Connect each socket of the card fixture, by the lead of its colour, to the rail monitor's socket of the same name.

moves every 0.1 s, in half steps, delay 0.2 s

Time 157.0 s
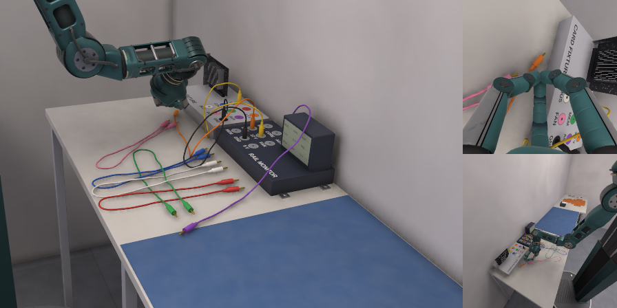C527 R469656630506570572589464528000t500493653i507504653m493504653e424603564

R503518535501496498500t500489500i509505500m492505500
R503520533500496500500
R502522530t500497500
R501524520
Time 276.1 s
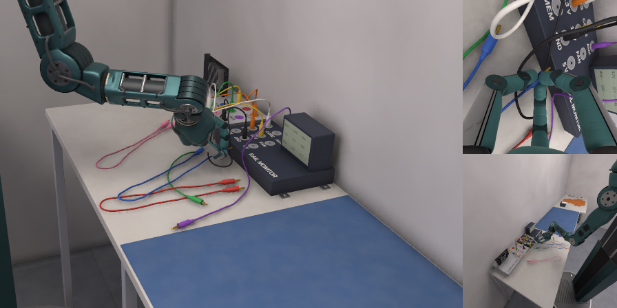C527 R502659572556570544581464454006t500487653i507504650m488507653e419606547

R538492508500518500500
R535506508501512498500
R527512506501508498500
R512514503
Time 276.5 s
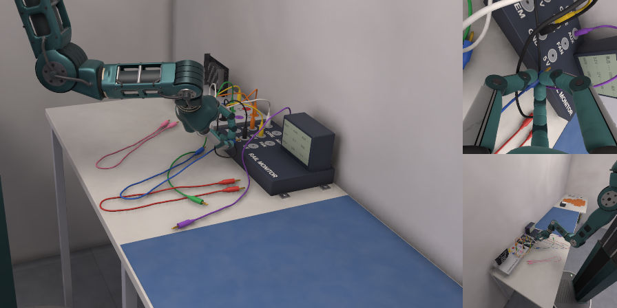C527 R509653572563570534571464440006t500487653i507504650m488507653e419606548

R504512500500502500500
R500510500502502497500
R500508500502502494500
R498508499503502492500t500502498i502501501m503498498
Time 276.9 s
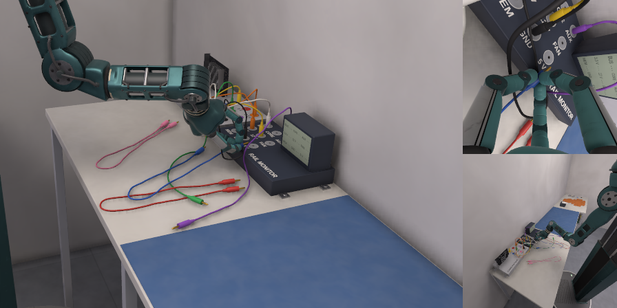C527 R511656573565569532569464437006t500487653i507504650m488507653e420605548

R498508499503500492500t500498499i506503502m500500499
R498510499504500493500t500496500i508504503m497502500
R498510499503500495500t500496500i507504502
R498510499502500497500i505503502
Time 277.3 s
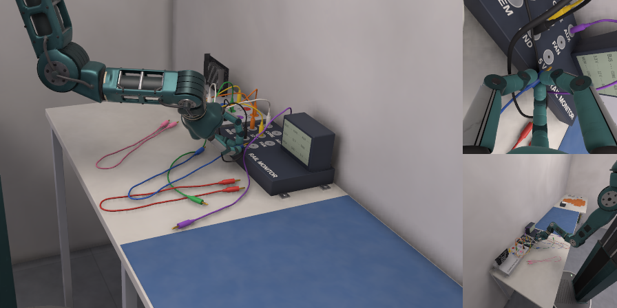C527 R511657572569564533566461436010t500486652i510506651m488507652e418606548

R497506501502500497500i503502501
R497504501
hold
hold
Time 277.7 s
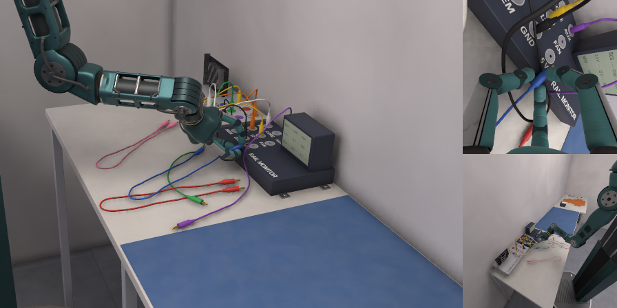C527 R511658572571562534565461435019t500483652i516509653m485509653e416606548

hold
Rt500504501i499500500m504497500
hold
Rt500505500m505497500
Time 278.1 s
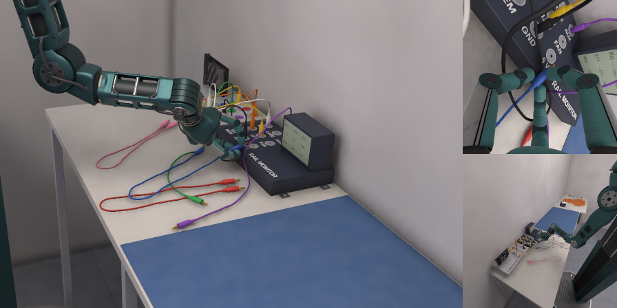C527 R511658572571561534565461435019t500482652i517510653m485509653e416606548

Rt500502499i498499499m502499499
Rt500508496i490494495m509495495
Rt500513493i483490491m516491490
Rt500512494i484491492m515491491
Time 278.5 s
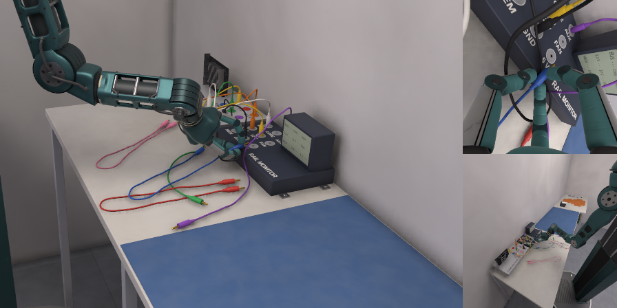C527 R511658572571561534565461435015t500486653i517510653m488507653e416606548

Rm514492492
hold
R502500501
R502498501
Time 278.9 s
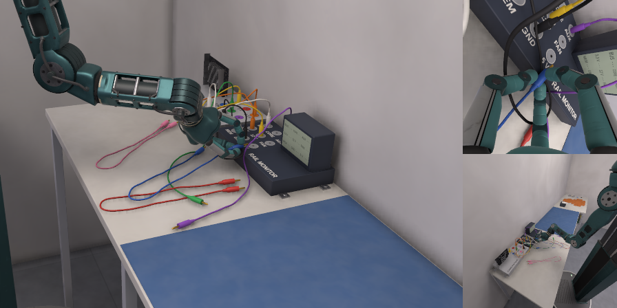C527 R511658572571561534565461435012t500488652i515509653m489506652e416606548

R502496501
R500492500
R500488500
R500478500
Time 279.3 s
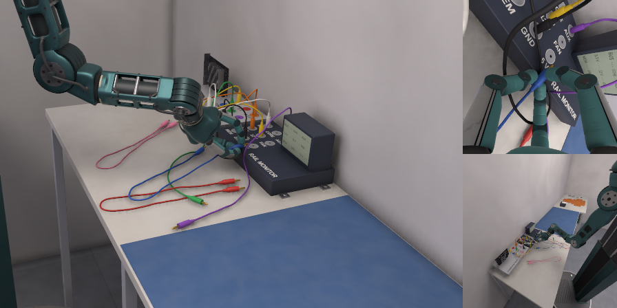C527 R511658572571562534565461435011t500488652i515509653m489506652e416606548

R500464500
R500446500499498494500
R499432502494494487500
R496428502485486471500
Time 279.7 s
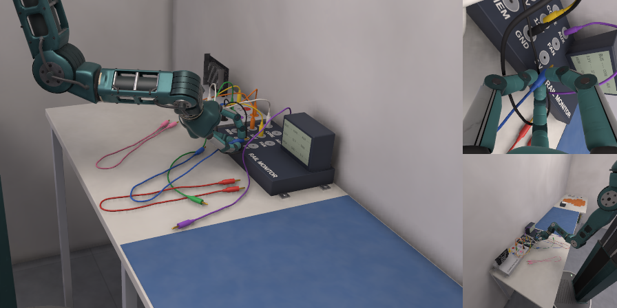C527 R511653572571562534565461435011t500488652i515509653m489506652e416607548

R493432503472476451500
R493438503464468438500
R493442503458462437500
R501450506452460438500
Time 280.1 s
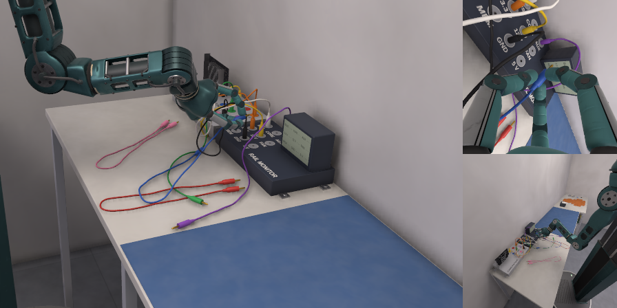C527 R510636573581546536559435452011t500488652i515509653m489506652e407608549

R508460513449458443500
R519470519446456448500
R525480524444454454500t500512494i484491491m515491491
R529490528442452457500t500514493i482489489m517490489
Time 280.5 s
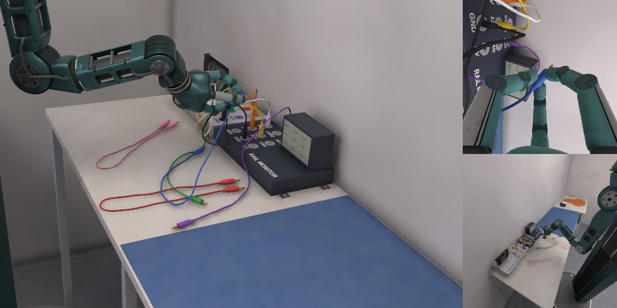C527 R511626575583524550530405496011t500488652i515509653m489506652e404608549

R531496530441452459500t500515492i480488488m519489488
R532502528439452462500
R532504528436452466500
R532504528435452468500
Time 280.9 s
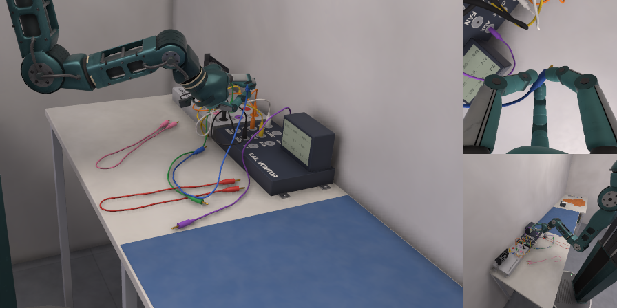C527 R516624581572524565498407537011t500488652i515509653m489506652e410608550

R532502528435452468500
R533502526434452469500
R534502529434452469500
R535500530433454471500
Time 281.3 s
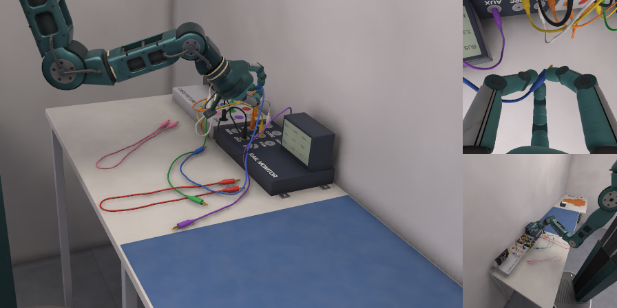C527 R523625587554542573458439567011t500488652i515508653m490506652e420605551

R536500533432454473500
R538506534431452477500
R538514537428452482500
R534528532432456487500
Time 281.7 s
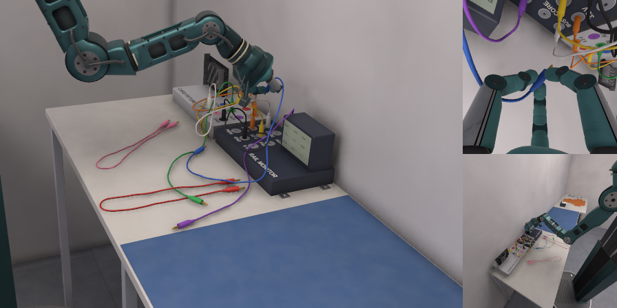C527 R530626593541566562425486565011t500488652i515508653m490506652e431602556

R528548527440462497500
R518566516456474502500
R507572507480488501500
R500568500
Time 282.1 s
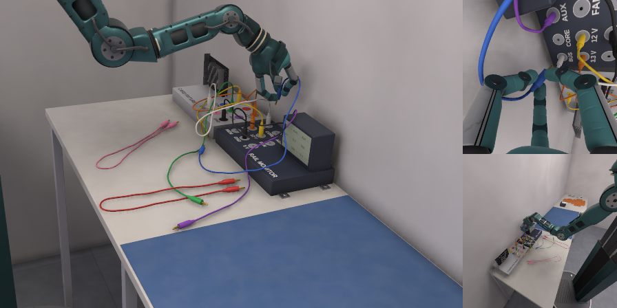C527 R537633599531588536408518535011t500488652i515508653m490506652e441595564

R498552499
R498532499
R498514499500500500500
hold
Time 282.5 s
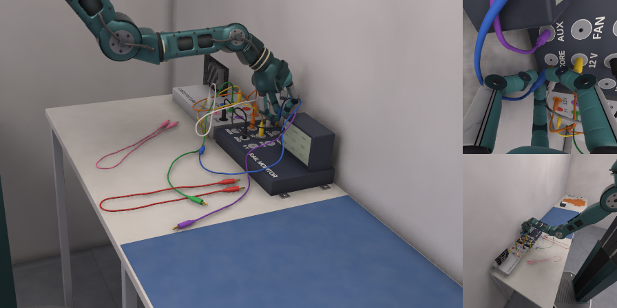C527 R538648600528591529406520528011t500488652i515508653m490506652e443593566

hold
R500500500507496493500
R497502501515494484500
R497506498520492480500
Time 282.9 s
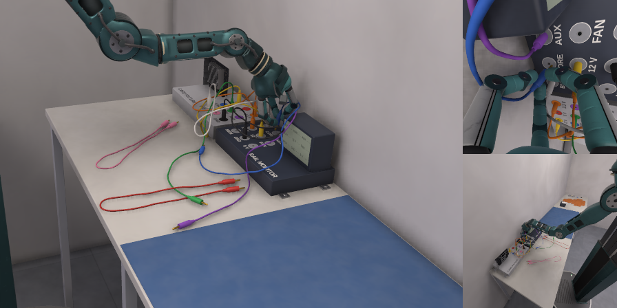C527 R538649600528591529406520528011t500488652i515508653m490506652e443593566

R497504498521492478500
R497504498519492481500
R497504498515494484500
hold
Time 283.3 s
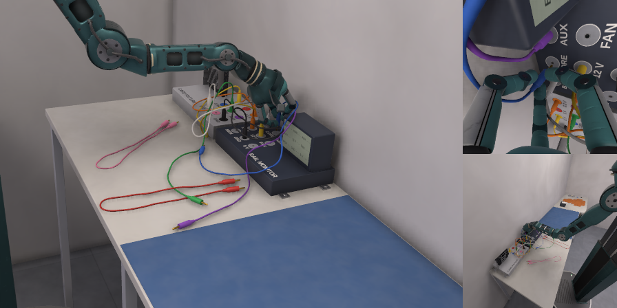C527 R538649600539581544408530526011t500488652i515508653m490506652e436599561

R500502500504500498500
hold
hold
R500502500502498501500
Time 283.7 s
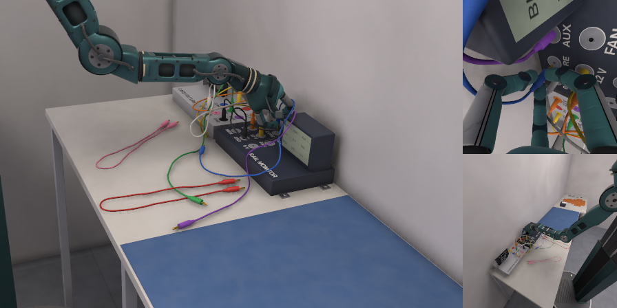C527 R538650600543576549410534526011t500488652i515508653m490506652e435599560

R500504500503496499500t500516491i479488486m520489487
R501506498
R498506499t500516492
R499506502
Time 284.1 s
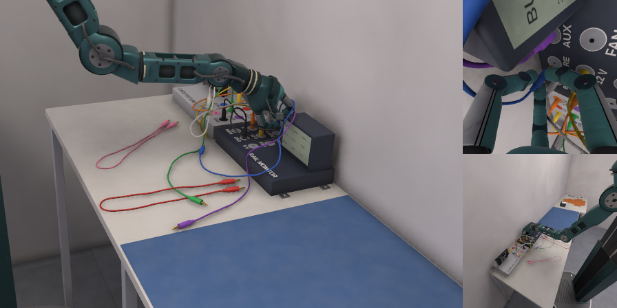C527 R538650600542575551409534525010t500488652i515508653m490506652e435599559

R499508502
R500510500
R500510500
R500510500
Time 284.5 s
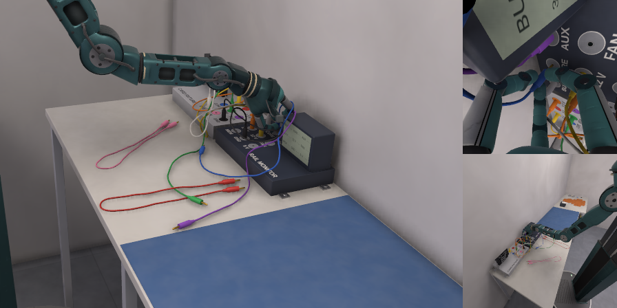C527 R538651600542575551409534525010t500488652i515508653m490506652e435599559

R500512500
R500514500
R500516500
R500518500
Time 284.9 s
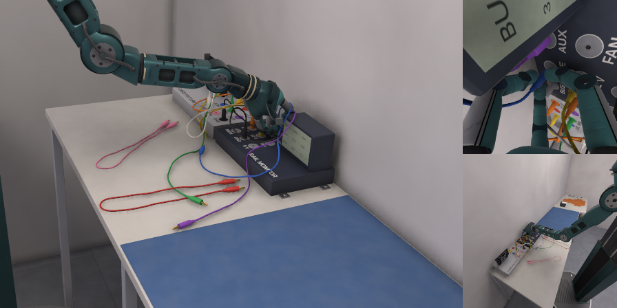C527 R538653600542575551409534525010t500488652i514508652m490506651e436599559

R500516500
R500518500
R500520500
R500522500
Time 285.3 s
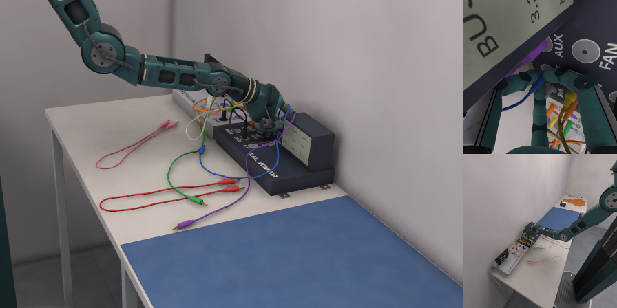C527 R538655600542575551409534525009t500488652i512507651m490506651e437598560

R502526501
hold
hold
hold
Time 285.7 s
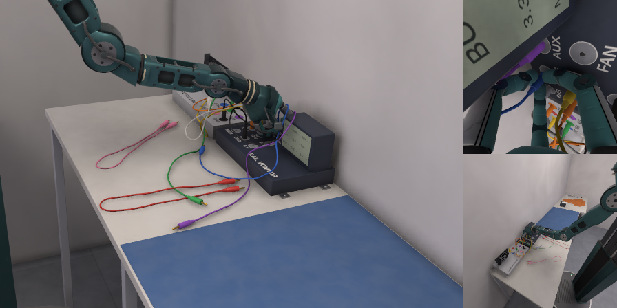C527 R538656600543575551410534525008t500488652i511506650m489506652e437598560

hold
R500510500i484491490
R500500500501498498500t500511494i489494494m514492492
R500498500t500500498i499499499m503498497
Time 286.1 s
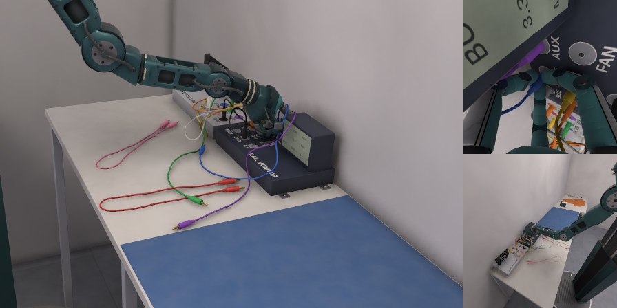C527 R538656600542575551409534525007t500488652i510506650m489506652e437598560

R500498500500500500500t500493500i505503501m495503500
R501496503489504510500t500493500i506504502m494504500
R502492504478508519500t500494501i507504503m494503501
R506488506472512525500t500498501i505503502m497502501
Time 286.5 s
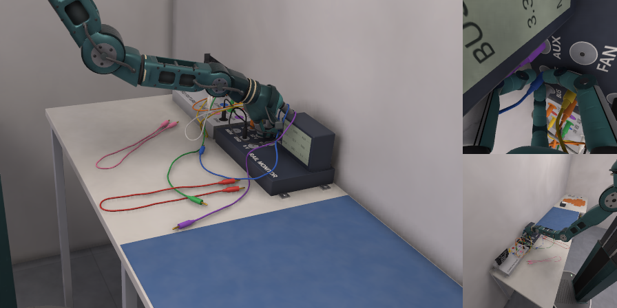C527 R538655599541576550409533524014t500484652i512507650m487508652e436599559

R507488504471512526500t500501500i499500500m500500501
R505490503481508519500t500505500i495497500m504498500
R502494501493504507500t500505500
Rt500505500i495497500m505497500
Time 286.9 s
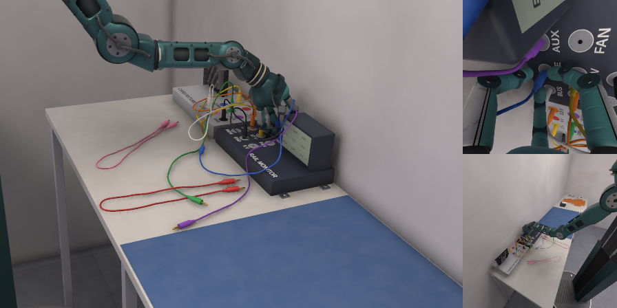C527 R538653600529591530406521527020t500482652i516509653m484509653e444593566

Rt500505500i495497500m504498500
Rt500505500i495497499m504497500
Rt500502499i496498498m504498498
Rt500512494i484491490m516491491
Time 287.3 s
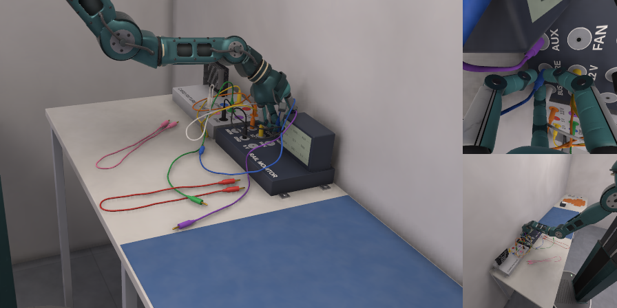C527 R538653600529591529406521527011t500487653i512507654m487507653e444593566

Rt500521488i473485481m526485482
Rt500525485i469482476m531482476
hold
R500500500500500500500
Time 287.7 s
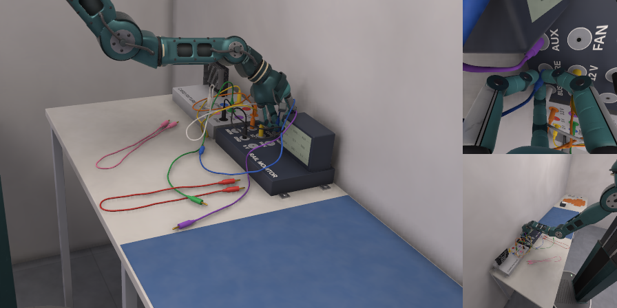C527 R538653600528591529406520527006t500489652i510506652m489506652e444593566

Rt500523485
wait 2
R501504503
R501510503
R501516503
R501522503
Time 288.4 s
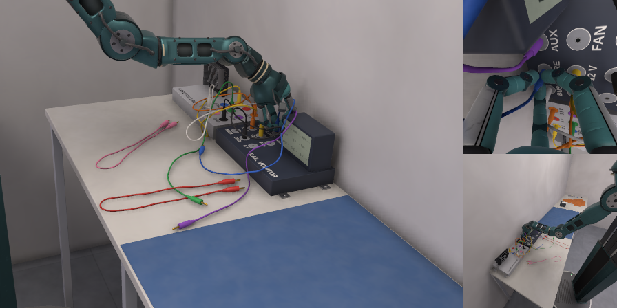C527 R538653600528591529406521527006t500490652i510506652m489506652e444593566

R501528503
R501532503
hold
R499524502
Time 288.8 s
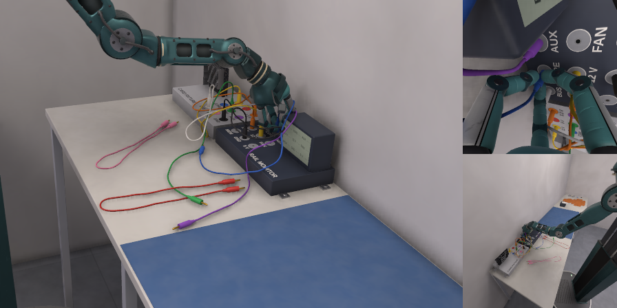C527 R538655600529591529406521527006t500490652i510506652m489506652e445592566

hold
hold
R500512500t500522486i472484478m528484478
R500502500500500500500t500512493i482490488m518490488
R500502500t500498498i499499497m502499497
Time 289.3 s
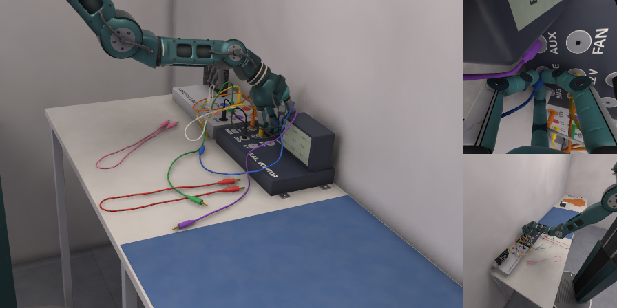C527 R538655600529591529406521527006t500490652i510506652m489506652e445592566

R498500499t500491500i507504500m494503500
R497496498t500491501i508504501m494504501
R496490495t500492502i507504502m494504501
R494476494i503502500m497502500
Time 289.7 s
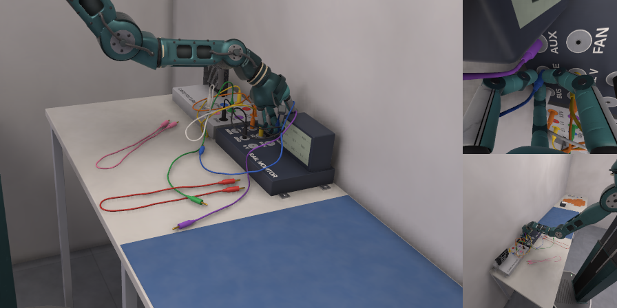C527 R538655600529591529406521527015t500484651i513508651m486508652e443593566

R492464495i501500500m499500500
R479450489509506497500i499500500
R463444480521514497500
R442448472540528504500
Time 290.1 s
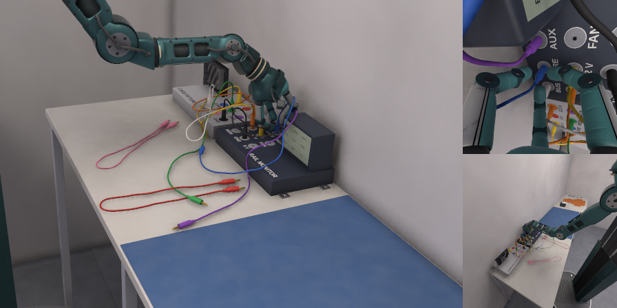C527 R537649599530591530406521527025t500478653i518510652m482510652e439596564

R429456466556540513500t500501500
R427470462562548521500t500502499
R429482463561552530500
R434494466560552536500
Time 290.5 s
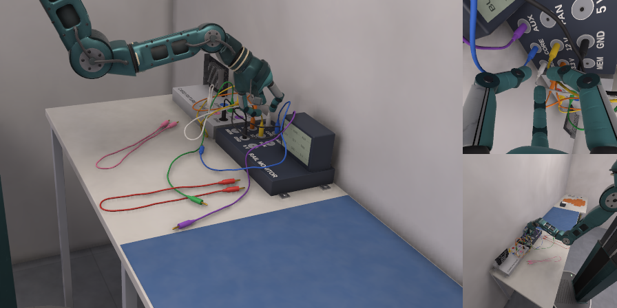C527 R524638593535579550415504553024t500478653i517510653m482510653e424604556

R437500469559552541500t500503500i497498500m503499500
R440500468558552543500t500504500i495497500m504497500
R440500468555552543500t500504500m505497500
R437500469552554545500t500505500i495497500m505497500
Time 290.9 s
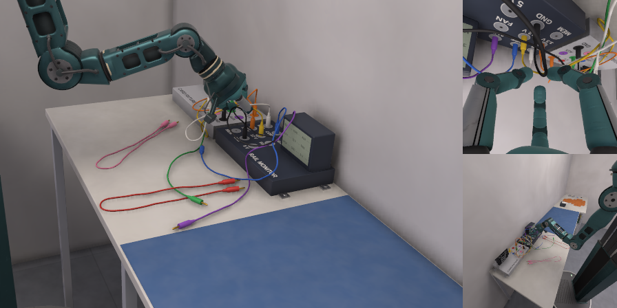C527 R510636586540562567447456572020t500481652i516509653m484509653e412607551

R437498469548554548500t500504500i495497500m505497500
R440502468547554549500t500504500i495497500m505497500
R442510467543554552500t500505500i495497499m505497499
R451528473537550560500i495497499m505497499
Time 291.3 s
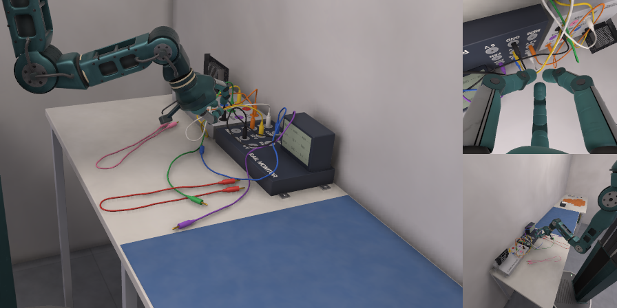C527 R498635580548551571490423563009t500486652i511506653m489506653e404608550

R465548480534546565500t500505500i496498500m505497500
R487564487528538571500t500505500m504498500
R502572494524530573500t500503498i495497497m505497497
R508562498520520561500t500505498i492496496m507496496
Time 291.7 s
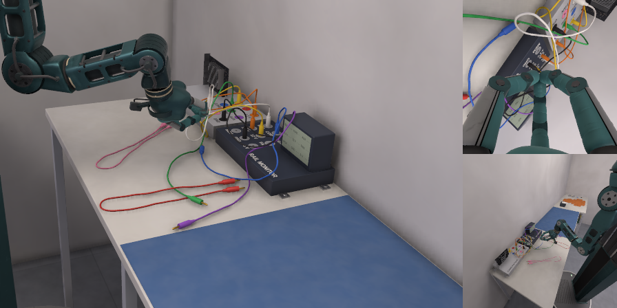C527 R487641574553553566544416532000t500491653i507504653m493504653e400608549

R507544497518512542500t500505497m507496496
R504524498519504526500
R502512497519498515500t500505498
R501504498512498508500
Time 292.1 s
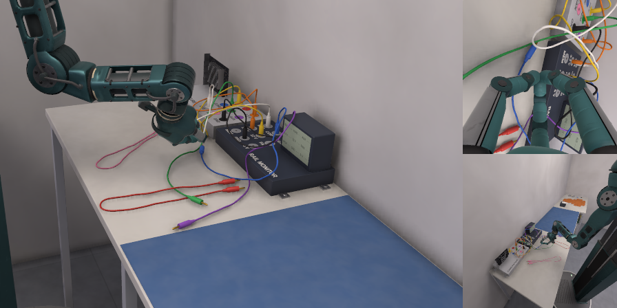C527 R488654573538562568580441509000t500492653i506504654m493504653e414607547

hold
R500500500
hold
R499500502500498500500
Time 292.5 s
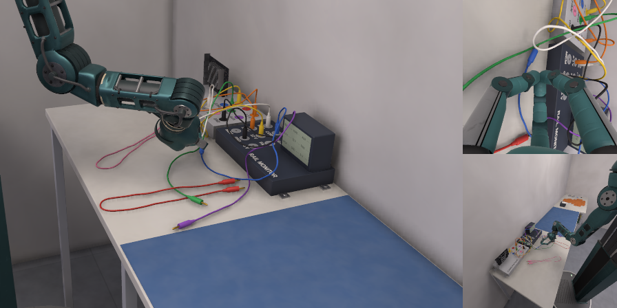C527 R488656573533559574585447504000t500492653i506504654m493504654e419606545

R501504513499494502500
R506508523498490503500i494496496
R510510528500486504500t500501498i498499497m502499497
R510512528500482507500t500494499i505503498m495503498
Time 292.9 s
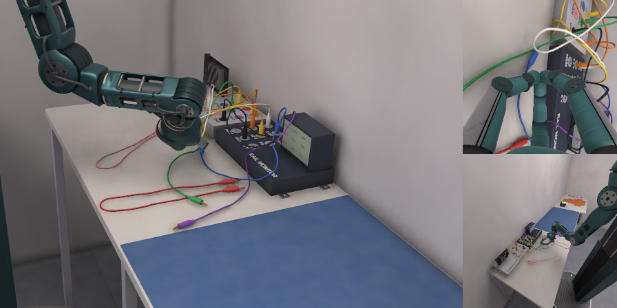C527 R488657575530559575585448508000t500492653i506504654m493504654e422605545

R510514528501476510500t500490499i510506499m490506499
R510514528499474513500t500491500
R510516528492482516500
R509520527485490516500
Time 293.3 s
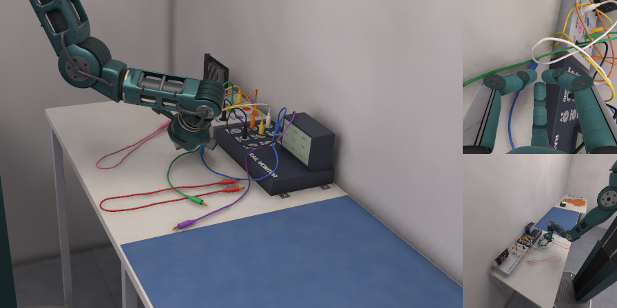C527 R489659581515560578586453520013t500485652i512507652m487507652e430602546

R505522518489496510500
R503520509
R501516503
R500512500m501500500
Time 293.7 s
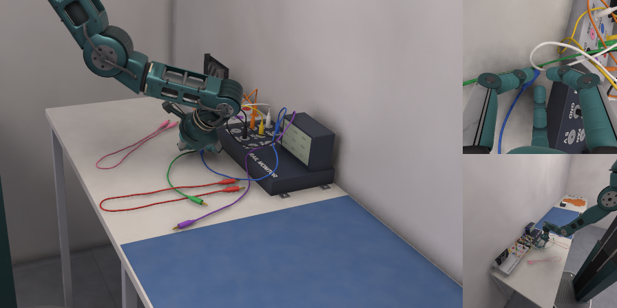C527 R491664586504567574588462529021t500482652i517510652m483510652e441596549

R500508500
R500508500t500502500i498499500m502499500
Rt500504500i496498500m504498500
R502506501t500503501i496498500m504498500
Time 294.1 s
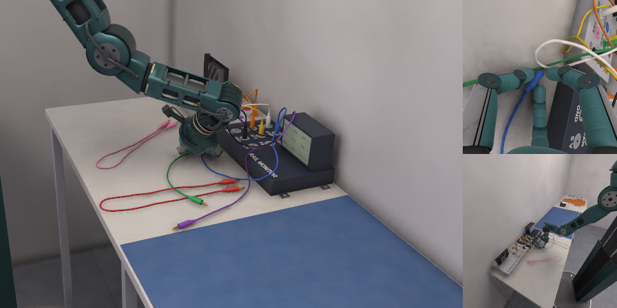C527 R491666586504566575588462529019t500483652i516509652m484509652e443595549

R502506501t500503501i496498500m504498500
R500506500t500498501i496497500m499500500
Rt500501500i498499499m502499499
Rt500504498i495497497m507496497
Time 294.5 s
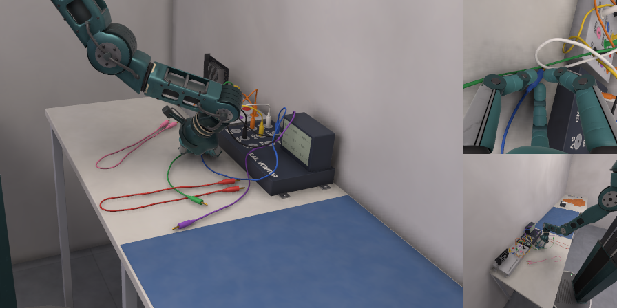C527 R491666586504566575588462529011t500487652i512507653m487508653e444595549

R500506500t500506498i493496496m510494496
Rm509495496
R500498500499502502500
R500490500499504502500t500506497
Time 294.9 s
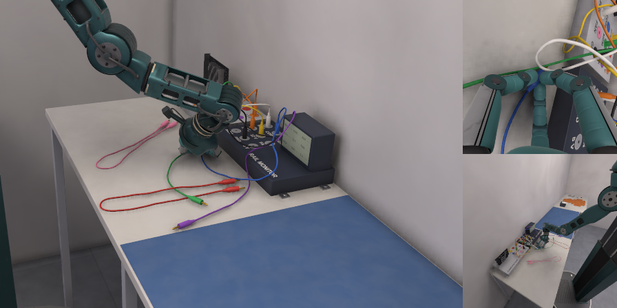C527 R491667586504566575588462529005t500488652i506504649m488507652e444595549

R501480498500510500500t500505497
R502472494500516500500t500504499i503501502m505497498
R500474488500524500500t500503499
R503478485500532500500
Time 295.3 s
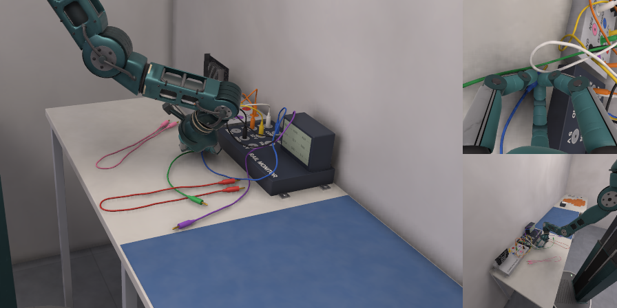C527 R491664585508567574590463524004t500487652i504503649m488507652e441597549

R505482482500538500500
R508484481500542500500
R509484482501546498500
R511482486501550498500
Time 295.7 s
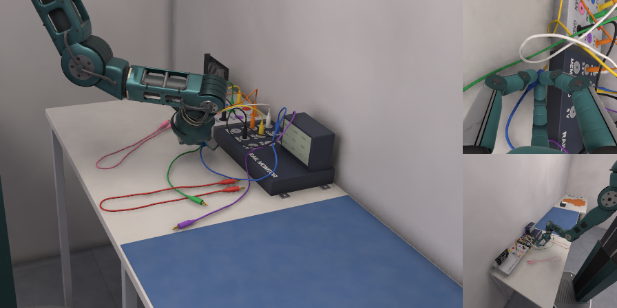C527 R493659581529567568593463498006t500487653i507504651m488507653e428603547

R512480489503550499500
R514478490502550501500
R519480493500548500500
R527484499500544500500
